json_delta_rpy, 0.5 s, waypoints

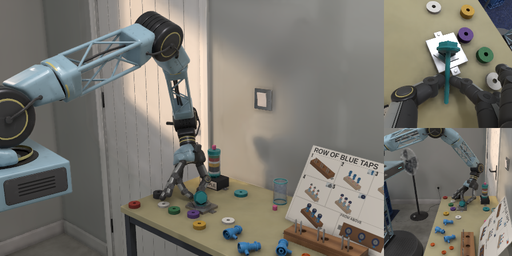R 712 114 757, -28 -50 -82, -93 34 11, 5, tips 0 -17 175, 30 99 175, 0 12 176, -30 106 172. Camera -224 -1079 1387, 60 76 -25, 78 -62 -2

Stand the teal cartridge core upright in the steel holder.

{"arm": {"position": {"x": 0.5, "y": -1.7, "z": 19.5}, "rotation": {"roll": 12.3, "pitch": -4.0, "yaw": -0.6}, "grip": 0.00, "thumb": {"thumb_x": 0.0, "thumb_y": 1.1, "thumb_z": 0.0}, "index": {"index_x": 0.0, "index_y": 4.2, "index_z": -2.5}, "middle": {"middle_x": 0.0, "middle_y": -3.4, "middle_z": -1.0}, "ring": {"ring_x": 0.0, "ring_y": 6.5, "ring_z": -4.5}}}
